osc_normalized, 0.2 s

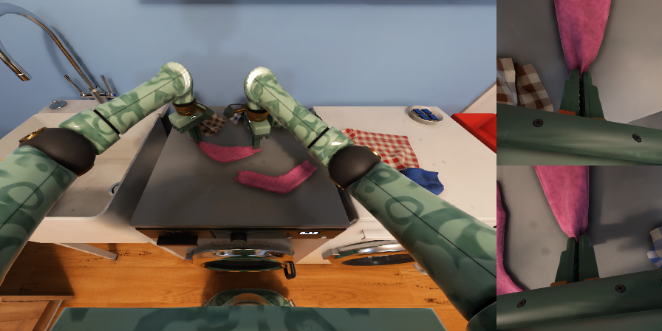R 590 -25 884, 1 1 -100, 97 26 1, 3. L 619 186 882, 0 -1 -100, -75 66 -1, 3. Base. Head 0 52. Camera 171 0 1297, 62 0 -79, 0 -100 0

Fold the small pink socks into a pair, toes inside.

[-0.063, -0.093, 0.086, 0.001, 0.009, 0.049, 0.98, -0.102, -0.091, 0.090, 0.001, 0.010, 0.057, 0.98, 0.000, 0.000, 0.000, 0.000, 0.000]
